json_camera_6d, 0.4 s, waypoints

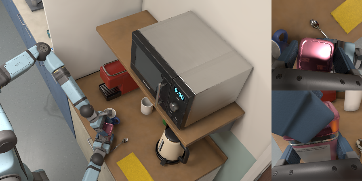R -178 267 1818, 22 -70 68, 97 20 -10, 73. L -168 215 1770, 58 60 55, -23 76 -61, 81. Camera 1658, 5 -62 -78
{"right": {"position": [-0.178, 0.267, 1.818], "rotation": [0.068, -0.683, -0.727, 0.974, 0.203, -0.100], "gripper": 0.073}, "left": {"position": [-0.168, 0.215, 1.770], "rotation": [0.782, -0.229, -0.579, -0.225, 0.763, -0.606], "gripper": 0.081}}

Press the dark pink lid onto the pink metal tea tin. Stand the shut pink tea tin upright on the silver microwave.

{"right": {"position": [-0.178, 0.267, 1.818], "rotation": [0.066, -0.682, -0.729, 0.974, 0.202, -0.101], "gripper": 0.063}, "left": {"position": [-0.166, 0.217, 1.772], "rotation": [0.783, -0.232, -0.577, -0.221, 0.763, -0.607], "gripper": 0.071}}
